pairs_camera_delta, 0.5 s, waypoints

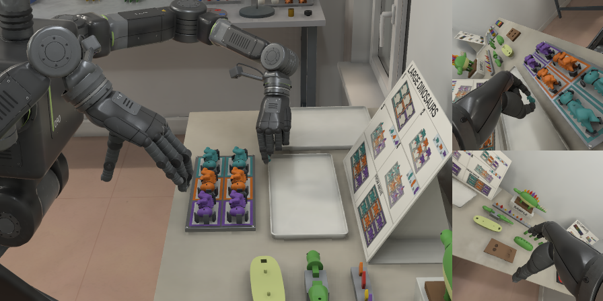R -118 36 1020, 4 89 46, 99 2 -12, 96, tips 15 -12 123, 21 106 124, 4 106 125, -13 107 122, -28 104 102. L 96 10 1617, 4 89 46, 21 -46 86, 8, tips 15 -31 124, 15 -64 125, 7 -44 71, -10 -41 63, -21 -39 57. Base. Camera 827, -4 -89 -46

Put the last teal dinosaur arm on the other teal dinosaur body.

R: position x=+0 y=+0 z=+0 rotation rx=-0.2 ry=+0.1 rz=-0.1 | L: position x=-50 y=-16 z=+36 rotation rx=+2.0 ry=+53.2 rz=+29.1 grip=-8 thumb thumb_x=+0 thumb_y=-3 thumb_z=-1 index index_x=+0 index_y=+3 index_z=-1 middle middle_x=+0 middle_y=+0 middle_z=+0 ring ring_x=+0 ring_y=+1 ring_z=+1 little little_x=+0 little_y=+0 little_z=+1 | base forward=+0 left=+0 turn_left=+0.0
